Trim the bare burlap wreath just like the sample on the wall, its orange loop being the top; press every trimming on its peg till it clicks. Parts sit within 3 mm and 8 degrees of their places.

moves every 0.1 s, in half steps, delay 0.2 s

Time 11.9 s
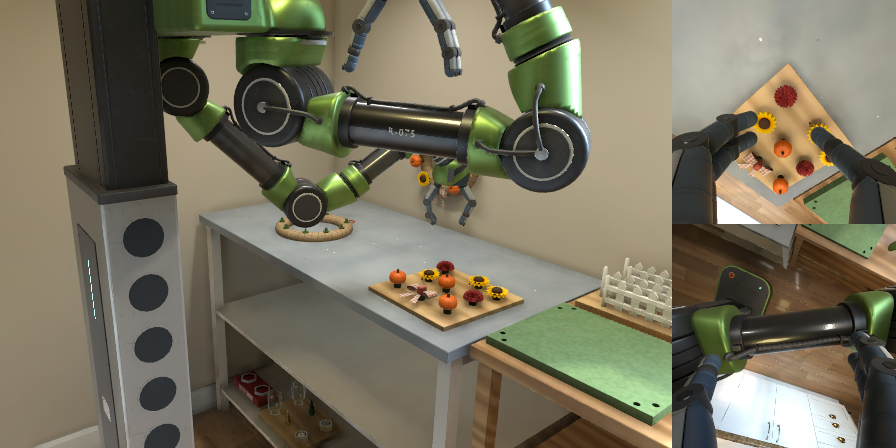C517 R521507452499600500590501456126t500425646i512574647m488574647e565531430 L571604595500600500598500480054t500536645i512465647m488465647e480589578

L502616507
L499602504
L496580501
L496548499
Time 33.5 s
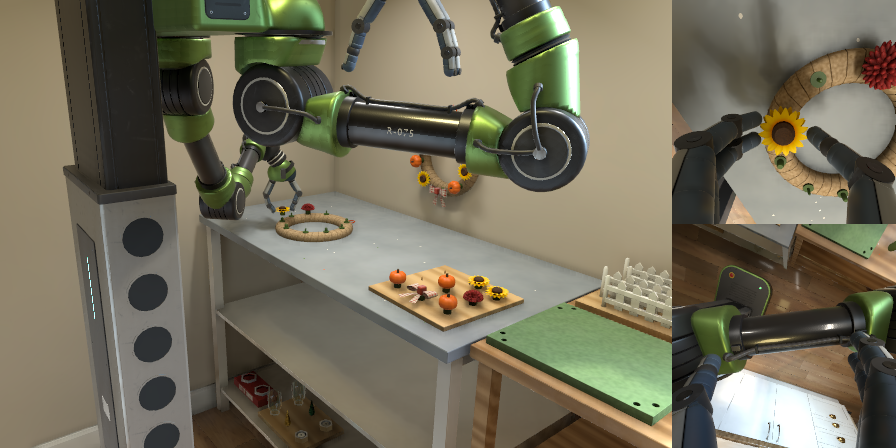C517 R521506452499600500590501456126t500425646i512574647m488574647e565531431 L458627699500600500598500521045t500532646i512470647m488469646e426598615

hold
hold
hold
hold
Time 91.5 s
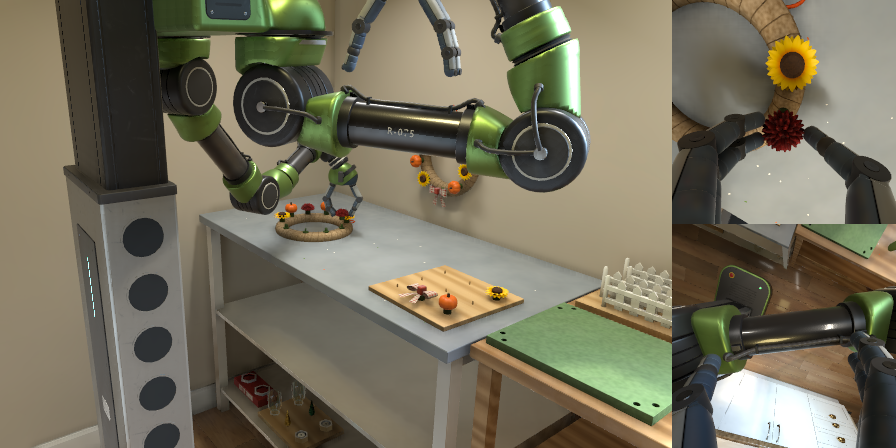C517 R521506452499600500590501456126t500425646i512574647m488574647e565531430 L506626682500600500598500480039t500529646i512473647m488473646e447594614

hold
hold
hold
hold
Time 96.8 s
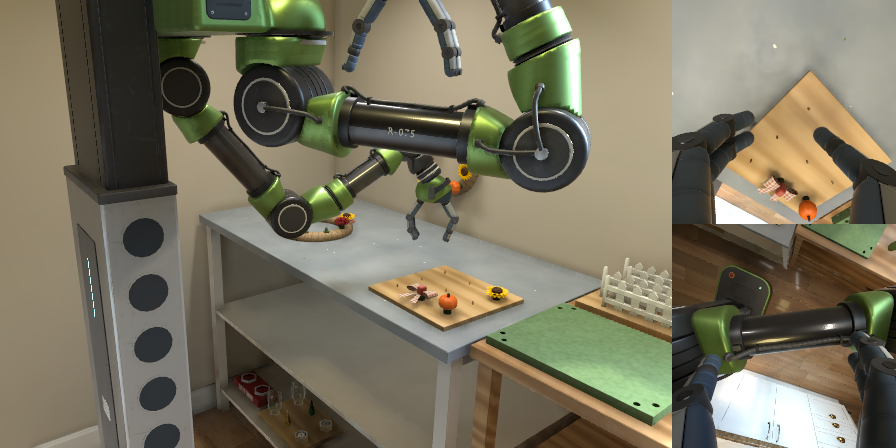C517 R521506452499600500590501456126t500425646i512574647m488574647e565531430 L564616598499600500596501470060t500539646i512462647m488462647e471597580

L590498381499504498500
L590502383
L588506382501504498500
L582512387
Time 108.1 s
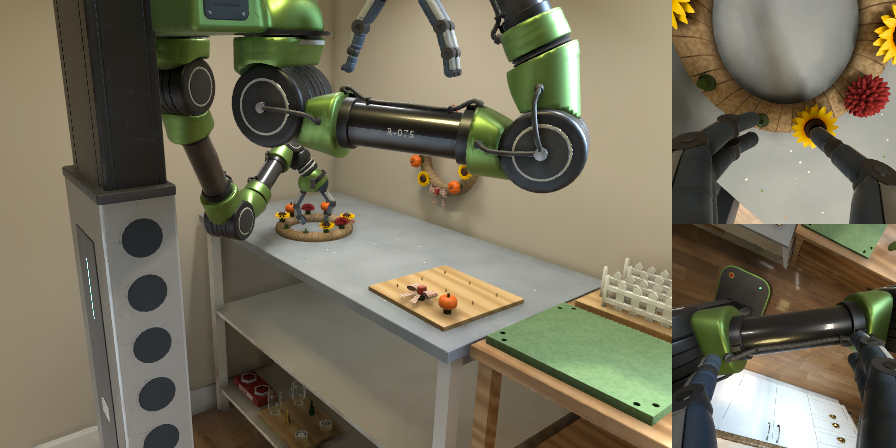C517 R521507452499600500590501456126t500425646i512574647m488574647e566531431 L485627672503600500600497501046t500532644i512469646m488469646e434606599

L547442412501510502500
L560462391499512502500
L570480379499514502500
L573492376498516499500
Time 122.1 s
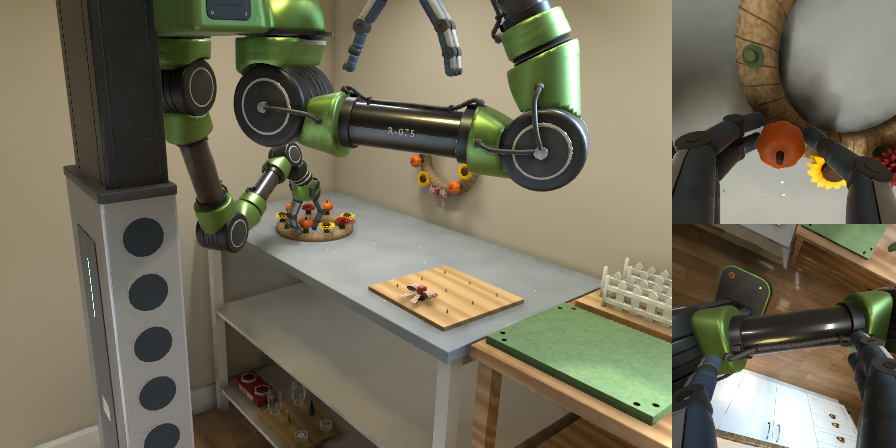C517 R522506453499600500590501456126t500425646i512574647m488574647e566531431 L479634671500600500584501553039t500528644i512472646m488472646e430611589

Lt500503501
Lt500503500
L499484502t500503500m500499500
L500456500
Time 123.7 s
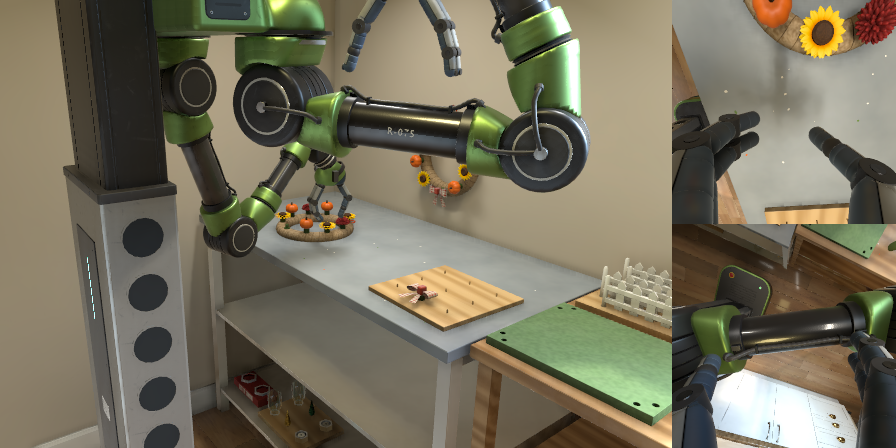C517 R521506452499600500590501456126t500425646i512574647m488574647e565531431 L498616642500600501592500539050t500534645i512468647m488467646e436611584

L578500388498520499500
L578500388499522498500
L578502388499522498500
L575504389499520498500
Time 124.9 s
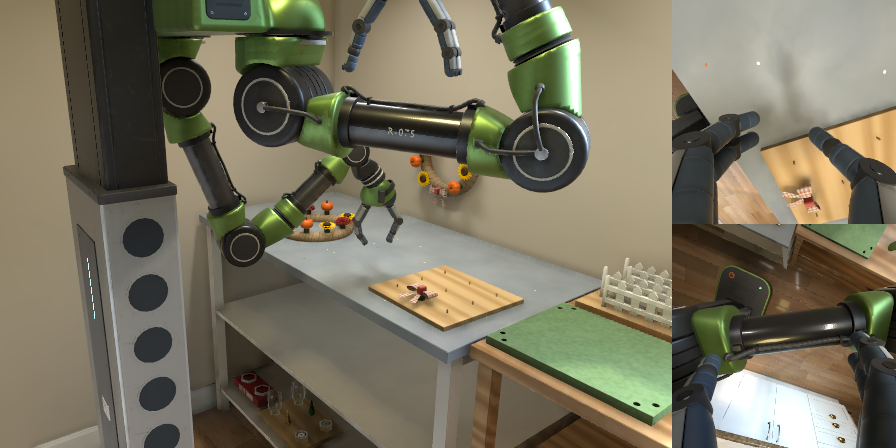C517 R521506452499600500590501456126t500425646i512574647m488574647e565531431 L527618601499600500599501514050t500534645i512468647m488467646e444612572

B500499500
B499493500
B498482500
B496469500
B495458500
B494449501
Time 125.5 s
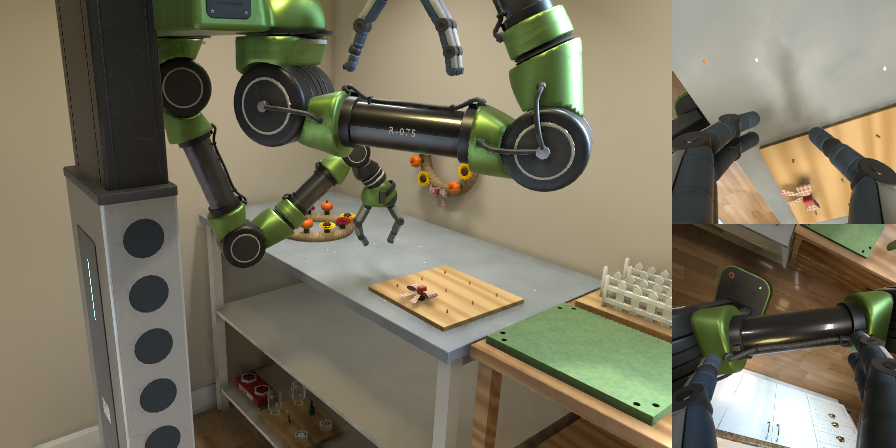C517 R522506451499600500590500456126t500425646i512574647m488574647e567531428 L528619599500600500599500514050t500534645i512468647m488467646e445612569

B493443501
B492441500
B493443500
B494448500
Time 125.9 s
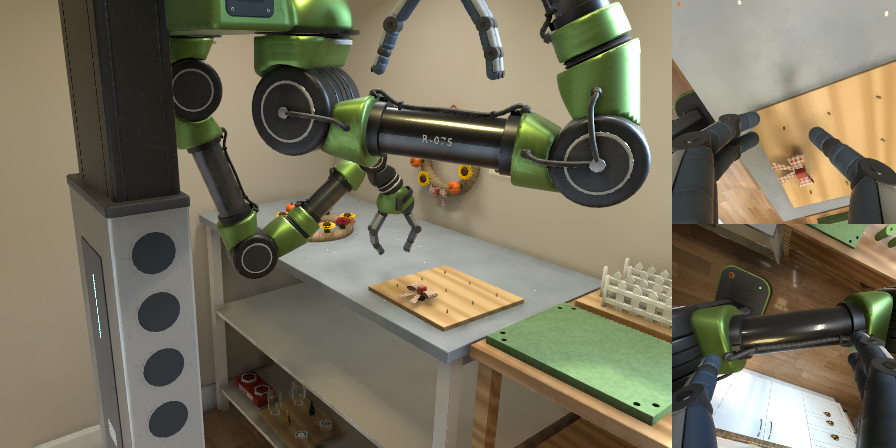C517 R532506432499600500590501456126t500425646i512574647m488574647e576531411 L538618581500600500599500515050t500534645i512468647m488467646e455612551

B494455500
B495465500
B497477500
B499490500
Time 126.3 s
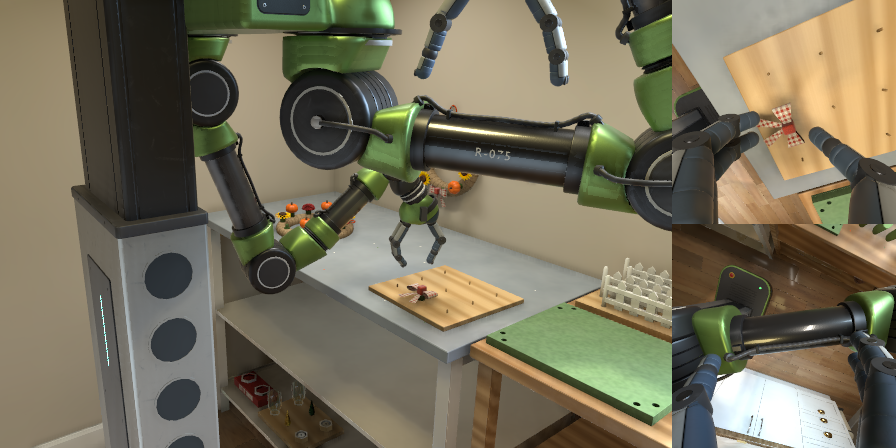C517 R543507412499600501590501456126t500425646i512574647m488574647e587531392 L548618561499600500599501515050t500534645i512468647m488467646e465612532

hold
hold
hold
hold
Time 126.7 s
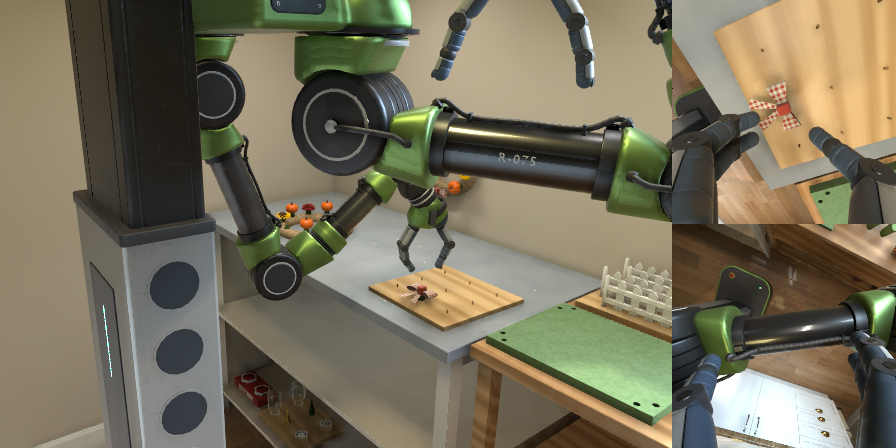C517 R545507407499600501590501456126t500425646i512574647m488574647e590530387 L551618556499600500599501515050t500534645i512468647m488467646e468612527

hold
hold
hold
hold
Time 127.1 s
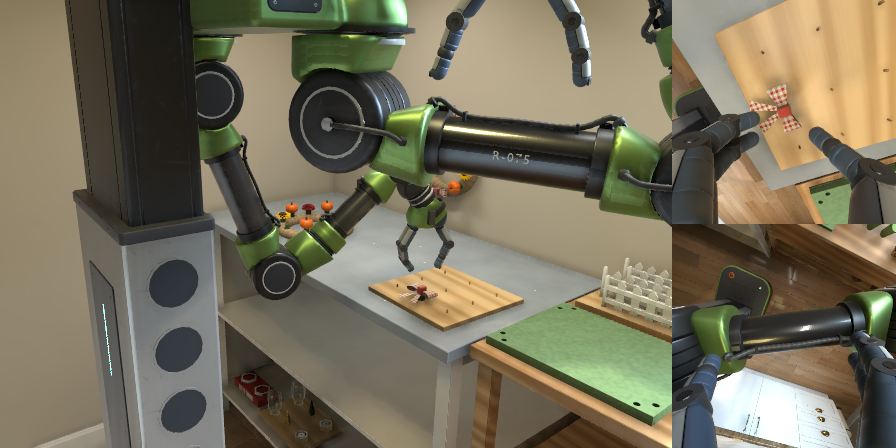C517 R545507407499600500590501456126t500425646i512574647m488574647e589531386 L551618556499600500599500515050t500534645i512468647m488467646e468612527

hold
hold
hold
L498536501500504500500
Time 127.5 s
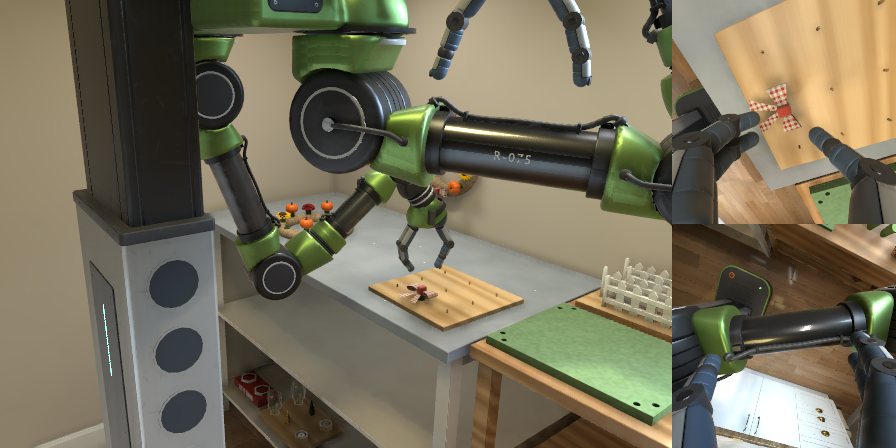C517 R545506408499600500590501456126t500425646i512574647m488574647e589531386 L551618556500600500599500515050t500534645i512468647m488467646e468612527

L497570503501508498500
L495586503
L496574501499506498500
L496546501
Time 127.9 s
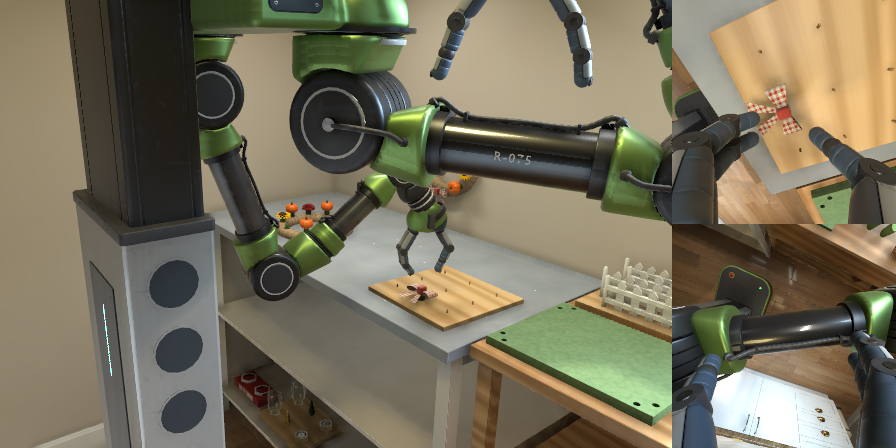C517 R545507407499600500590501456126t500425646i512574647m488574647e589531386 L551623556499600500599501513050t500534645i512468647m488467646e466612526

hold
hold
L498500499
hold
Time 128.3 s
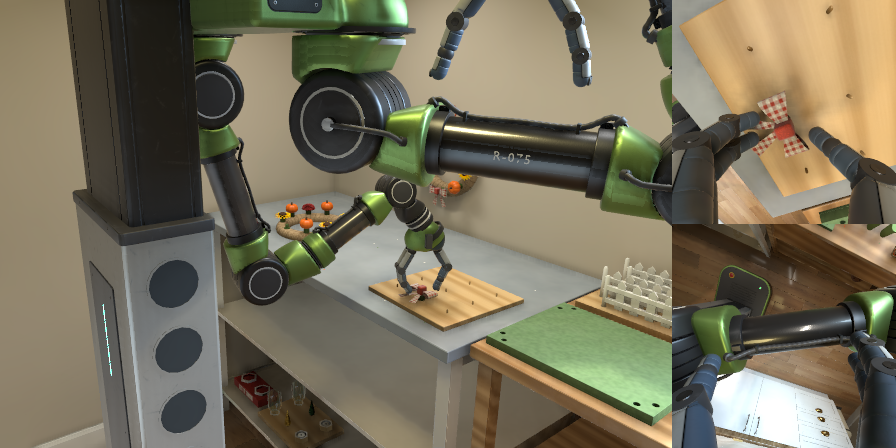C517 R545506407499600500590501456126t500425646i512574647m488574647e589531386 L551632556500600500599500510050t500534645i512468647m488467646e461614524

hold
Lt500495500i500505500m500505500
hold
Li500505500m500505500
Lt500495500i500505500m500505500
Lt500495500i500505500m500505500
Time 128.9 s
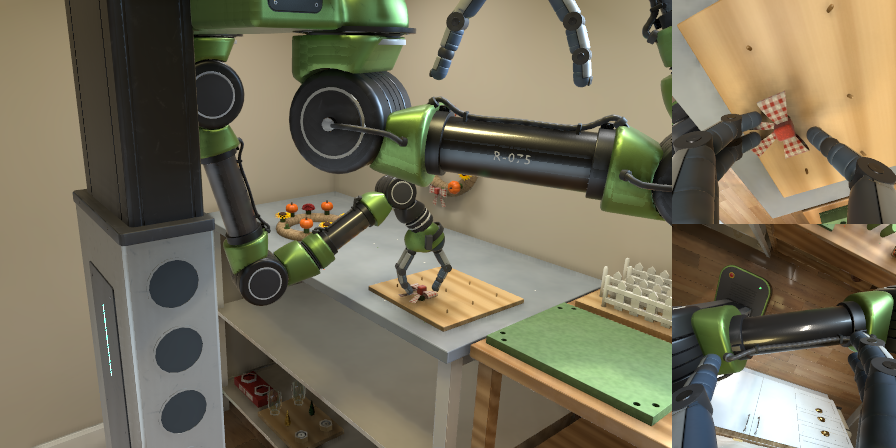C517 R545506407499600500590501456126t500425646i512574647m488574647e589531386 L551632556500600500599500510043t500531645i512471647m488470646e461614524

Li500505500m500505500
Lt500496500i500505500m500505500
Lt500496500i500505500m500505500
Lt500496500i500505500m500505500
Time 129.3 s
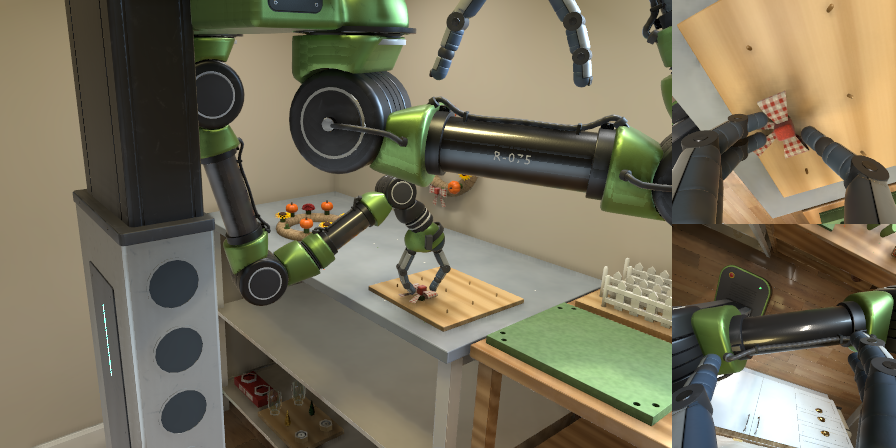C517 R545506407499600500590501456126t500425646i512574647m488574647e589531386 L551632556500600500599500510033t500526645i512476647m488476646e461614524

Lt500496500i500505500m500505500
Lt500496500i500505500m500505500
Lt500496500i500505500m500505500
Lt500496500i500505500m500505500
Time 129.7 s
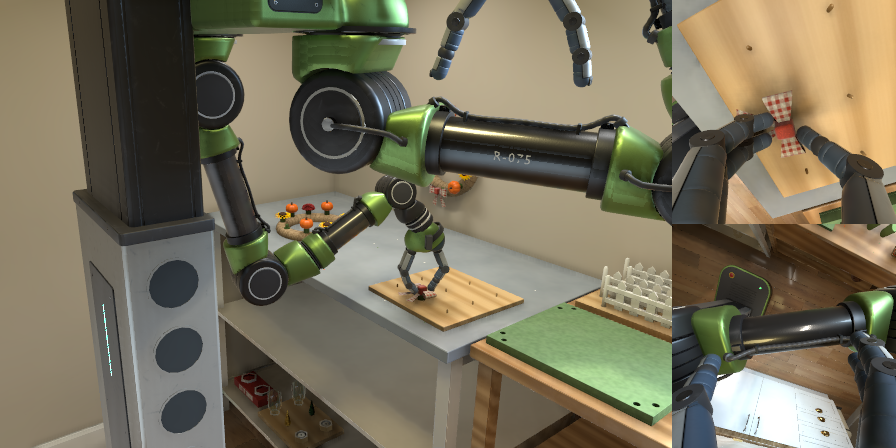C517 R545506407499600500590501456126t500425646i512574647m488574647e589531386 L551632556500600500599500510023t500521645i512482647m488481646e461614524

Lt500501500i500500499m500505500
Lt500499500i500502499m500501500
hold
Lm500499500
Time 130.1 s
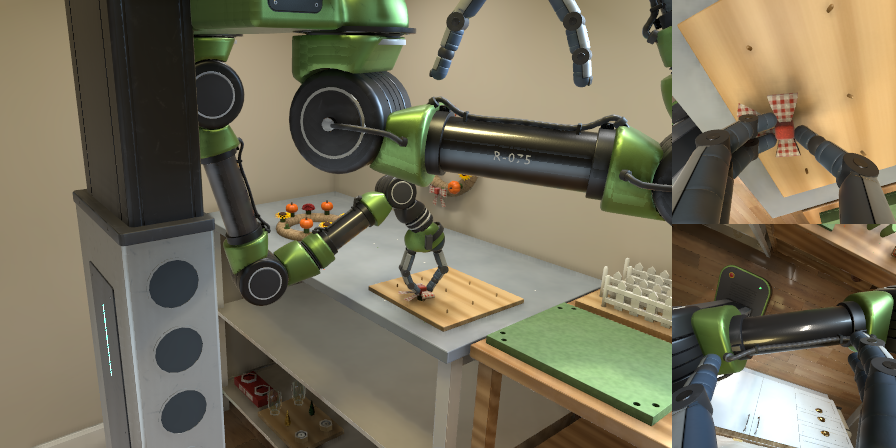C517 R545506407499600500590501456126t500425646i512574647m488574647e589531386 L551632556500600500599500510017t500519646i512484647m488486647e461614524

hold
hold
L495468503
L493436508
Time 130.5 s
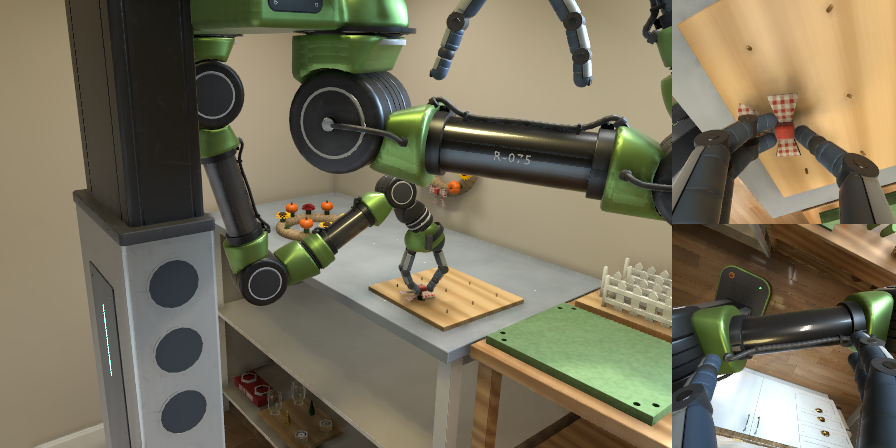C517 R545506407499600500590501456126t500425646i512574647m488574647e589531386 L551632556500600500599500510017t500519646i512484647m488486647e461614524

L483412522500498500500
L471412539500496500500
L454428561500494500500t500498499
L442444581500492500500
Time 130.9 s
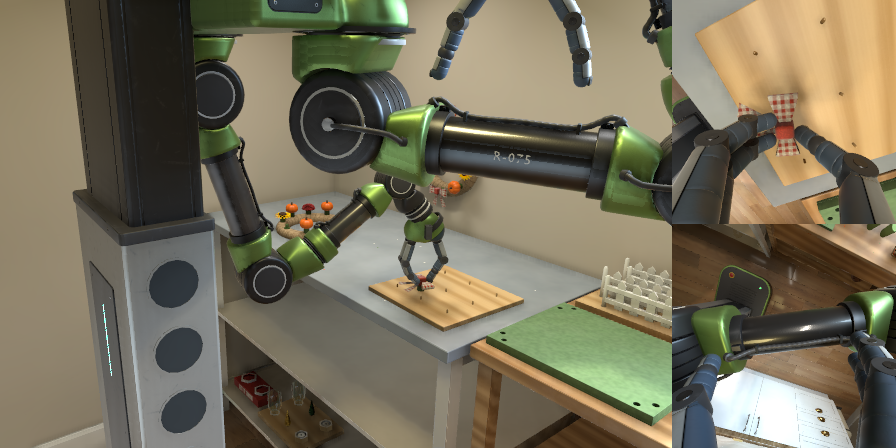C517 R545506407499600500590501456126t500425646i512574647m488574647e589531386 L550627557501600500599499510017t500519646i512484647m488486647e464613526

L428464599499490502500
L418478613499488502500
L412490620502488501500
L410496623502486501500
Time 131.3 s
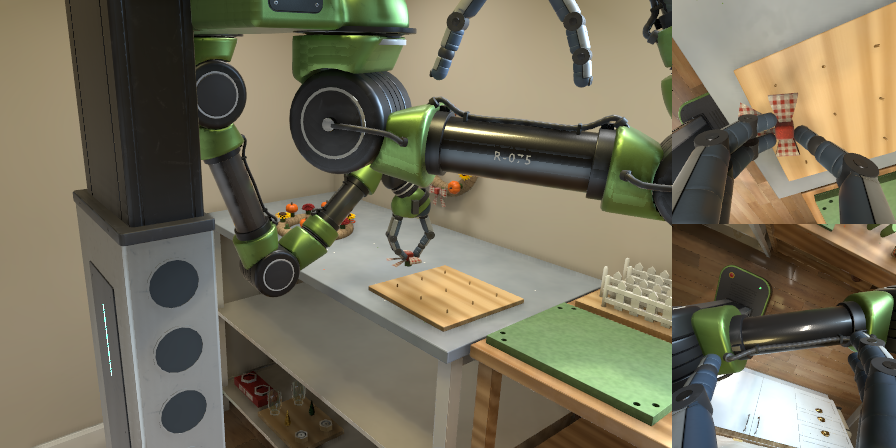C517 R545506407499600500590501456126t500425646i512574647m488574647e589531386 L542615569501600500599499515017t500518645i512484647m488485647e465612531

L410498625502486501500
L410498625499486502500
L408500625500488500500
L408498625500488500500
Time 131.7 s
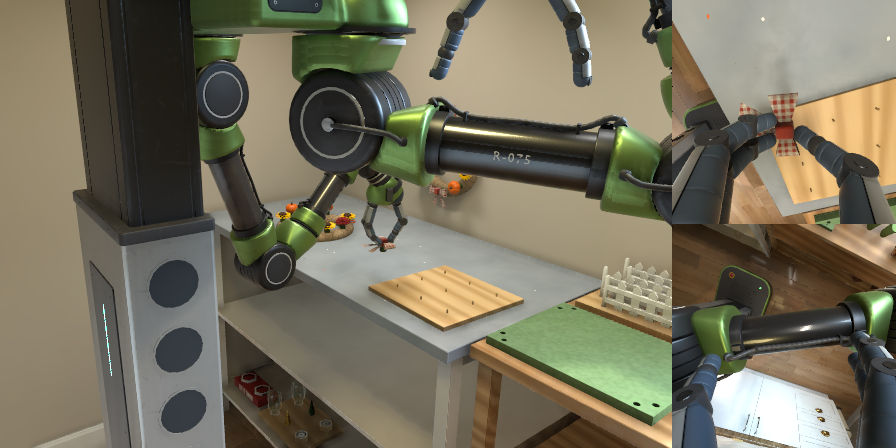C517 R545506407499600500590501456126t500425646i512574647m488574647e589531386 L529614589501600500598499522016t500518645i512484647m488485647e462611537

L408500625502488501500
L408498625502488501500
L410500625502488501500
L409498627502490501500
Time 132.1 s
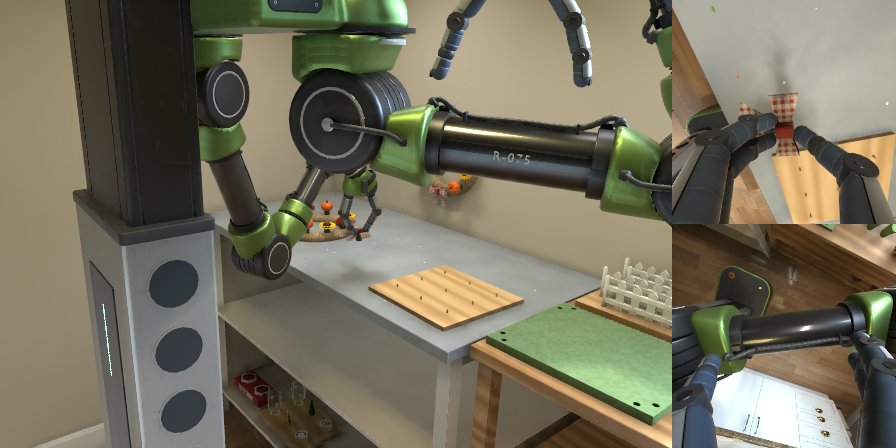C517 R545506407499600500590501456126t500425646i512574647m488574647e589531386 L514614609501600499596500529016t500518645i512484647m488485647e460609546

L410500625502490501500
L408498625502490501500
L408500625502490501500
L408498625502490501500
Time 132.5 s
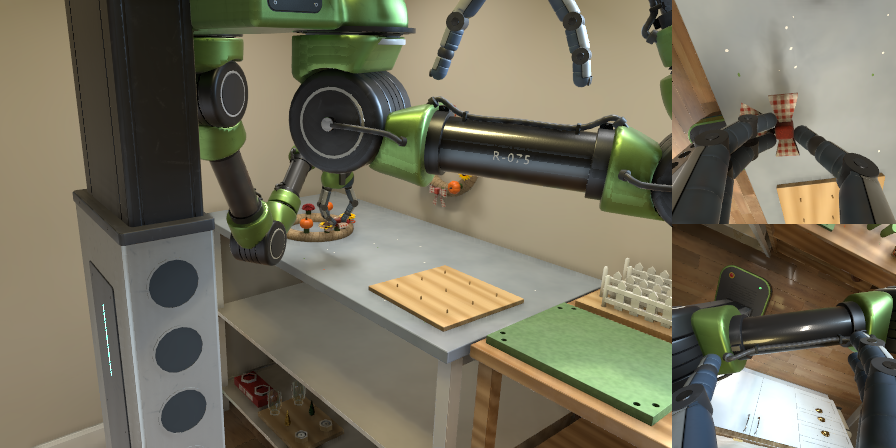C517 R545506407499600500590501456126t500425646i512574647m488574647e589531386 L502614627500600500594500534016t500518645i512484647m488485647e457605557

L409498623500492500500
L410498623500492500500
L410500623502492501500
L414500618502492501500
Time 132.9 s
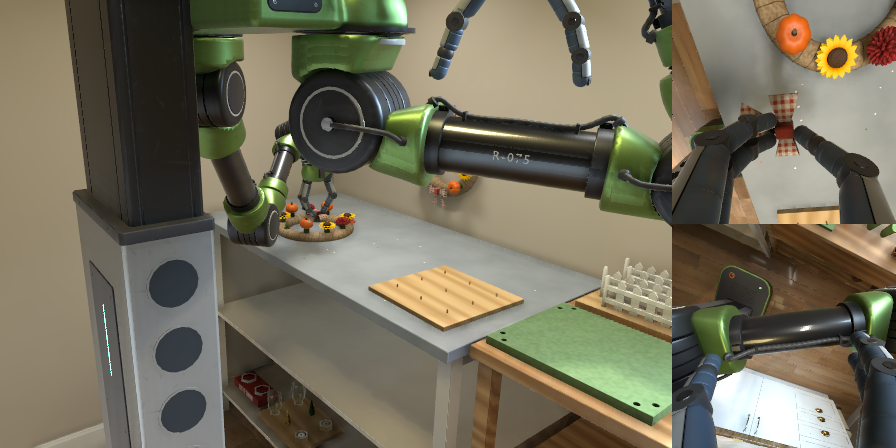C517 R545506408499600500590501456126t500425646i512574647m488574647e589531386 L486614650500600500592500539016t500518645i512484647m488485647e453599569

L425502603
L440502580502496501500
L462502551
hold
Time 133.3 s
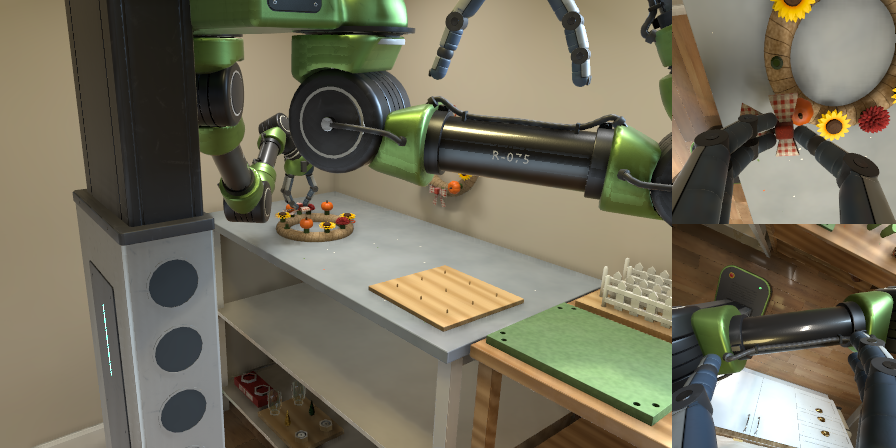C517 R545506408499600500590501456126t500425646i512574647m488574647e589531386 L472614670500600499590500543016t500518645i512484647m488485647e448588582

hold
hold
hold
hold
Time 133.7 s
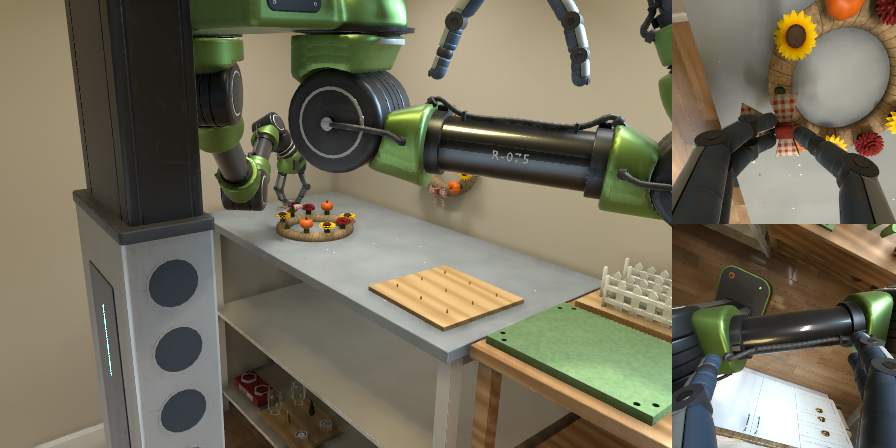C517 R545506408499600500590501456126t500425646i512574647m488574647e589531386 L468615677500600500590500544016t500518645i512484647m488485647e446584587

hold
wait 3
L481512513497500497500
L467526528493500496500
L465542527
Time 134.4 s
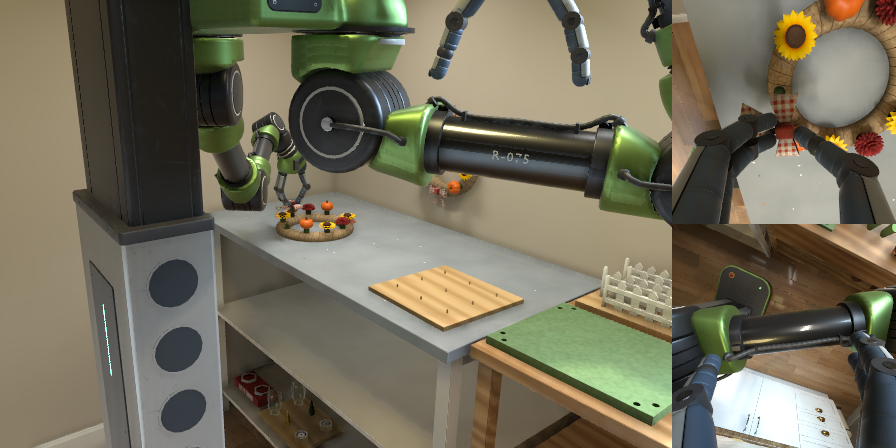C517 R545506408499600500590501456126t500425646i512574647m488574647e589531386 L468615677500600500590500544016t500518645i512484647m488485647e446584586

L478552516497500497500
L490552505
L498546499
L499534498
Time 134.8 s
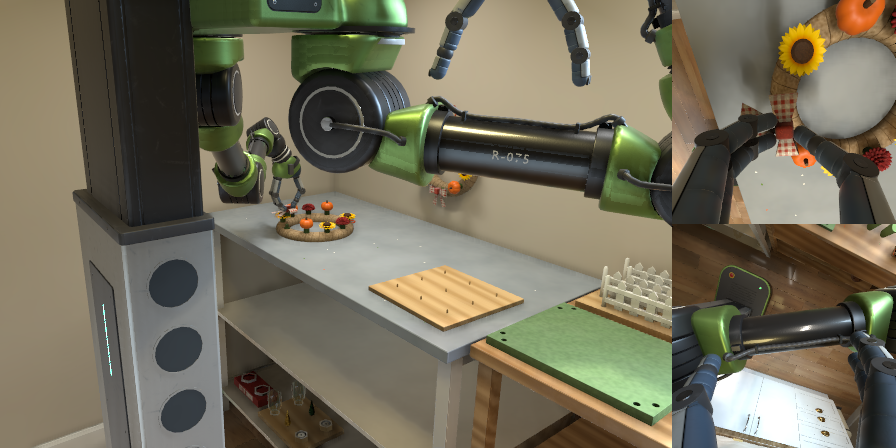C517 R545506408499600500590501456126t500425646i512574647m488574647e589531386 L464620680502600497590500544016t500518645i512484647m488485647e443581590

L499526498
L499516498
hold
hold
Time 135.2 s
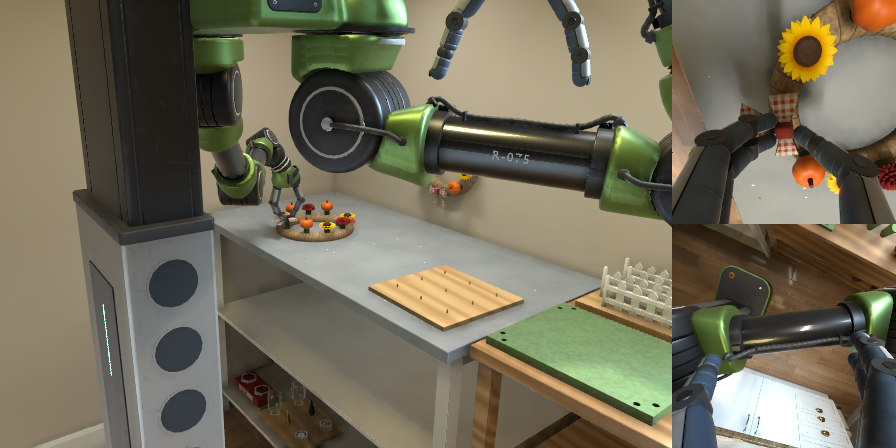C517 R545506408499600500590501456126t500425646i512574647m488574647e589531386 L463626680502600497590500544016t500518645i512484647m488485647e443582589

hold
Li500501500
Lt500499500
Lt500501500i500499500m500499500
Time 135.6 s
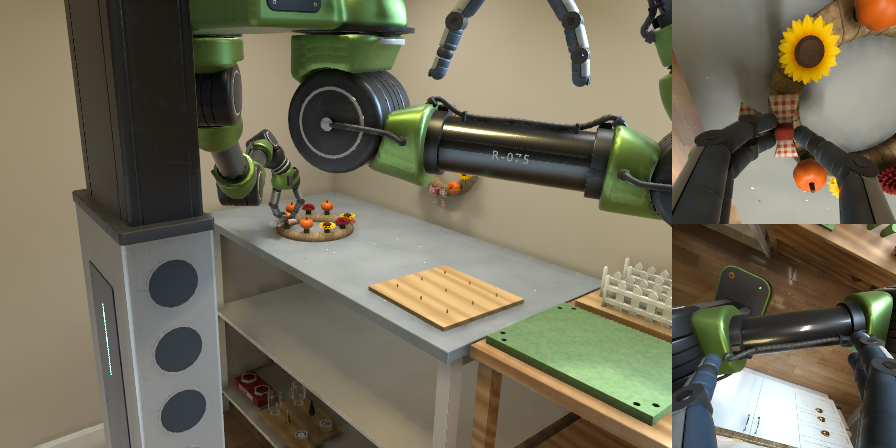C517 R545506408499600500590501456126t500425646i512574647m488574647e589531386 L463628680502600497590500544016t500518645i512485646m488485647e443582589

Lt500502500i500498500m500498500
Lt500504500i500496500m500496500
Lt500505500i500495500m500495500
Lt500506500i500492500m500491500
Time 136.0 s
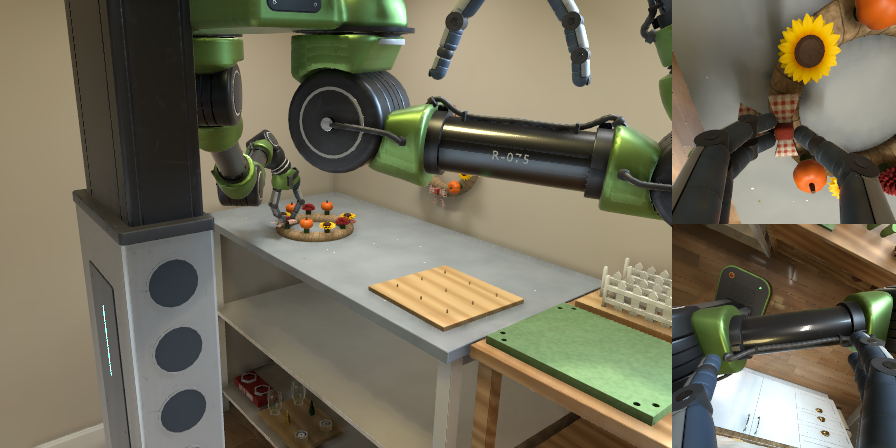C517 R545506408499600500590501456126t500425646i512574647m488574647e589531386 L463628680502600497590500544018t500519645i512484646m488485647e443582589

hold
hold
hold
L498496499
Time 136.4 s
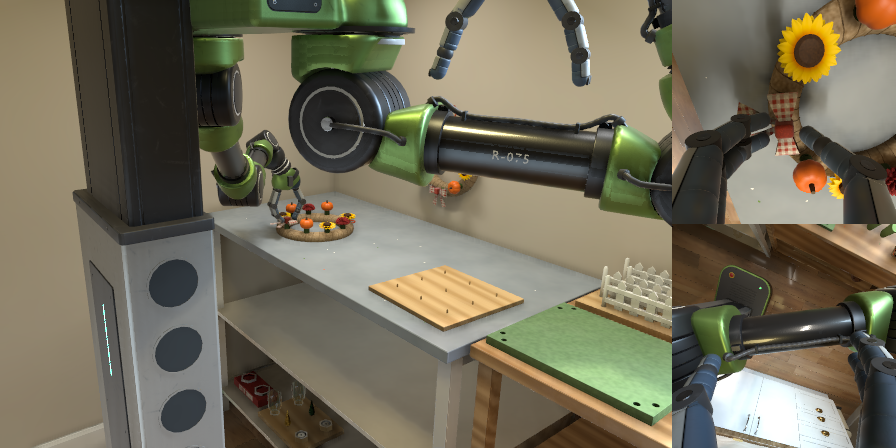C517 R545506408499600500590501456126t500425646i512574647m488574647e589531386 L463628680502600497590500544031t500525645i512477646m488477647e443582588

L496486499
L493476496
L484470491
L473474486
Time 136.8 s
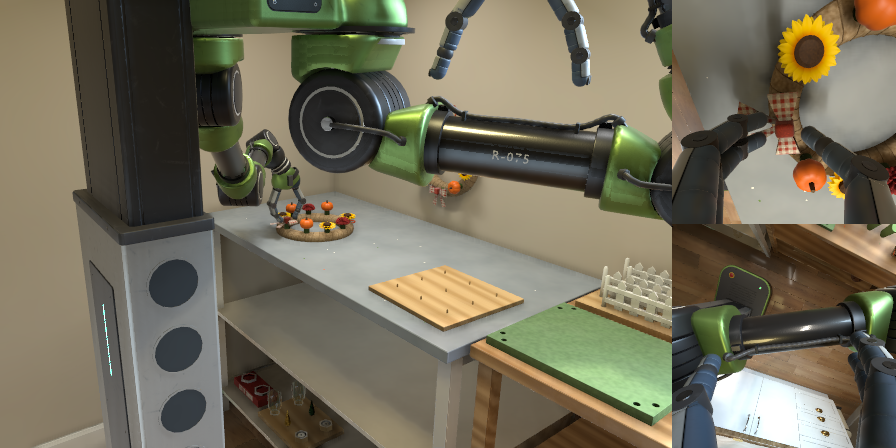C517 R545506408499600500590501456126t500425646i512574647m488574647e589531386 L463627680502600497590500544034t500526645i512475647m488475647e443582589

L467484484
L469494486
L478506489
L489516495
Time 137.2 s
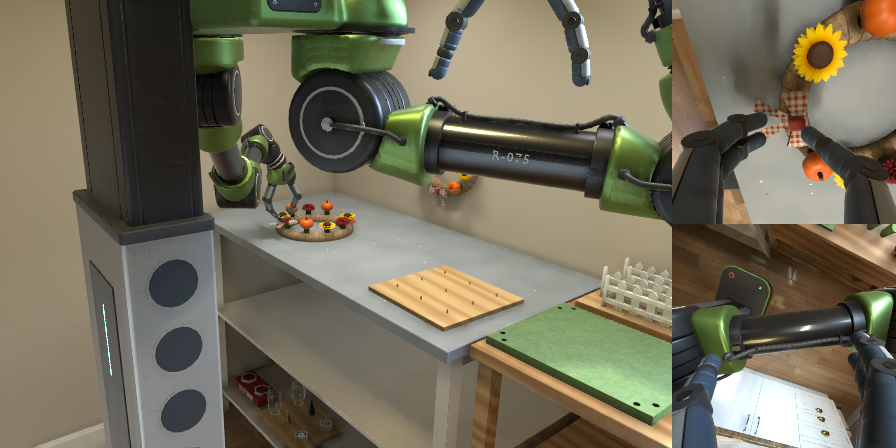C517 R545506408499600500590501456126t500425646i512574647m488574647e589531386 L459624679502600497590499544034t500526645i512475647m488475647e442583588

L495530496
L498536499
L497536497t500501501
hold
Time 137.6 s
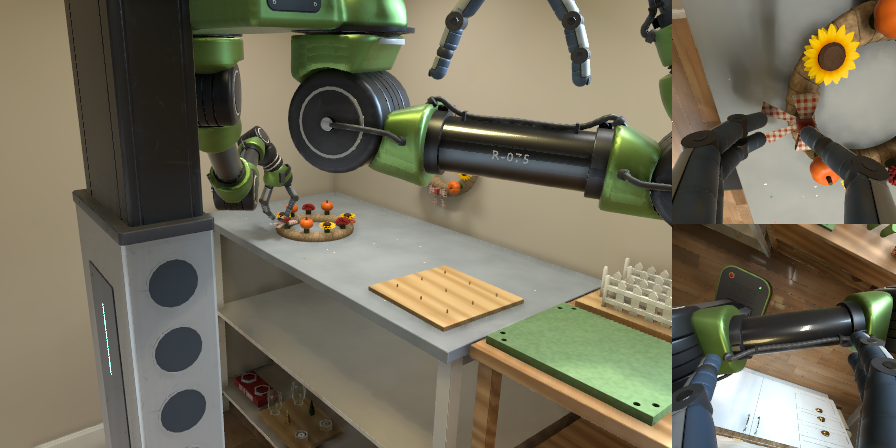C517 R545506408499600500590501456126t500425646i512574647m488574647e589531386 L458625678502600498590499544033t500525645i512475647m488475647e440584587

Lt500503502
hold
Lt500504503
L495532496
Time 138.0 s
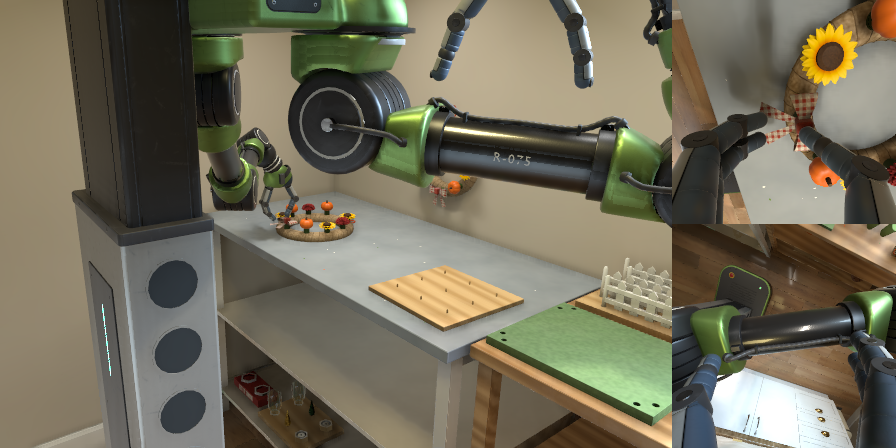C517 R545507407499600501590501456126t500425646i512574647m488574647e589531386 L458626678504600500590497544032t500524644i512475647m488475647e440584586

L495514496t500515503i500491500m500491500
L495486496t500525502i500484500m500484500
L495450496t500528501
L498410499497502503500t500526500
L488384492501502504500t500505499
